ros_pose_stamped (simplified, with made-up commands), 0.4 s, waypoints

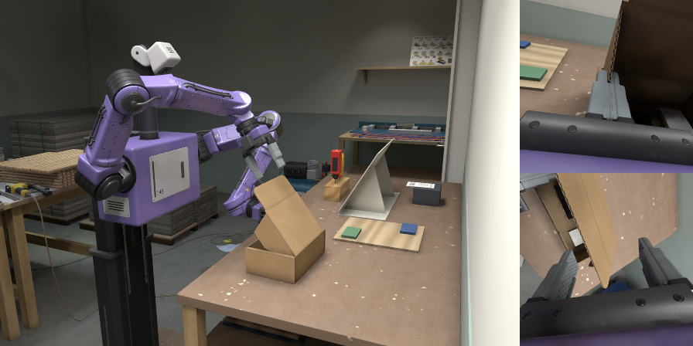R 474 25 293, 49 -1 -87, 86 -13 49, 80. L 497 142 113, 100 -4 -3, -4 -100 0, 2. Base. Camera 997 -1088 574, -43 87 -23, 90 44 -1
right_pose: {position: {x: 0.4735, y: 0.0250, z: 0.2934}, orientation: {x: 0.727, y: 0.638, z: 0.186, w: 0.173}}
right_gripper: {position: 0.0799}
left_pose: {position: {x: 0.4966, y: 0.1424, z: 0.1128}, orientation: {x: 0.718, y: -0.016, z: 0.695, w: 0.015}}
left_gripper: {position: 0.0021}
base: {forward: 0.0000, left: 0.0000, turn_left: 0.000}

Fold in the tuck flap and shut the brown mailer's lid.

right_pose: {position: {x: 0.5197, y: 0.0686, z: 0.2762}, orientation: {x: 0.709, y: 0.661, z: 0.174, w: 0.173}}
left_pose: {position: {x: 0.4974, y: 0.1427, z: 0.1117}, orientation: {x: 0.721, y: -0.015, z: 0.693, w: 0.016}}
left_gripper: {position: 0.0022}
base: {forward: -0.0006, left: 0.0000, turn_left: 0.001}
